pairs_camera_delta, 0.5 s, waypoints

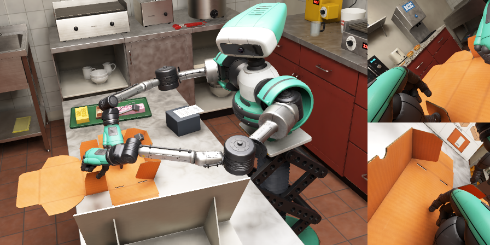R -243 143 1527, 6 89 46, 20 44 -87, 44, tips 14 6 124, 14 88 125, 6 44 73, -10 41 65, -21 39 58. L -312 169 1363, -35 73 59, 86 50 -12, 19, tips 15 -23 124, 15 -70 126, 6 -43 74, -10 -40 66, -21 -39 59. Base. Camera 842, -6 -88 -47

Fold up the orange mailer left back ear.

R: position x=+0 y=+16 z=+12 rotation rx=+0.5 ry=+0.1 rz=-0.5 grip=+3 thumb thumb_x=+1 thumb_y=-3 thumb_z=+0 index index_x=+0 index_y=+2 index_z=+0 middle middle_x=+0 middle_y=+0 middle_z=+0 ring ring_x=+0 ring_y=+0 ring_z=-1 little little_x=+0 little_y=+0 little_z=+0 | L: position x=-17 y=+21 z=+61 rotation rx=-1.7 ry=+4.9 rz=+1.9 grip=-1 thumb thumb_x=+0 thumb_y=-1 thumb_z=+0 index index_x=+0 index_y=+0 index_z=+0 middle middle_x=+0 middle_y=+0 middle_z=+0 ring ring_x=+0 ring_y=+0 ring_z=+0 little little_x=-1 little_y=+0 little_z=+0 | base forward=+0 left=+0 turn_left=+0.0
